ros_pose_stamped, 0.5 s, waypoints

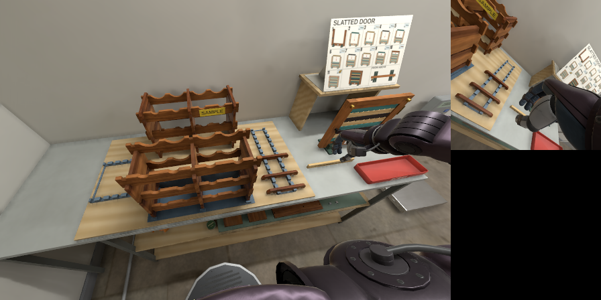R 327 -435 1150, -3 -10 -99, 98 -22 -1, 16, tips 13 25 104, 20 54 105, 6 54 105, -8 34 55, -18 33 50. Base. Head -15 49. Camera 124 -24 1525, 63 -17 -76, -26 -96 0
pose: {position: {x: 0.3267, y: -0.4350, z: 1.1498}, orientation: {x: 0.779, y: 0.625, z: -0.044, w: 0.028}}
gripper: {position: 0.0158}
thumb: {thumb_x: 0.0126, thumb_y: 0.0255, thumb_z: 0.1040}
index: {index_x: 0.0201, index_y: 0.0539, index_z: 0.1055}
middle: {middle_x: 0.0056, middle_y: 0.0538, middle_z: 0.1049}
ring: {ring_x: -0.0080, ring_y: 0.0339, ring_z: 0.0551}
little: {little_x: -0.0178, little_y: 0.0329, little_z: 0.0499}
base: {forward: 0.0000, left: 0.0000, turn_left: 0.000}
head: {pan: -0.267, tilt: 0.859}

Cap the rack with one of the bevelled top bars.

pose: {position: {x: 0.3788, y: -0.4054, z: 0.9674}, orientation: {x: 0.758, y: 0.651, z: -0.021, w: 0.016}}
gripper: {position: 0.0154}
thumb: {thumb_x: 0.0127, thumb_y: 0.0252, thumb_z: 0.1041}
index: {index_x: 0.0201, index_y: 0.0536, index_z: 0.1047}
middle: {middle_x: 0.0056, middle_y: 0.0537, middle_z: 0.1049}
ring: {ring_x: -0.0081, ring_y: 0.0341, ring_z: 0.0558}
little: {little_x: -0.0176, little_y: 0.0322, little_z: 0.0498}
base: {forward: -0.0001, left: -0.0002, turn_left: 0.000}
head: {pan: -0.268, tilt: 0.859}
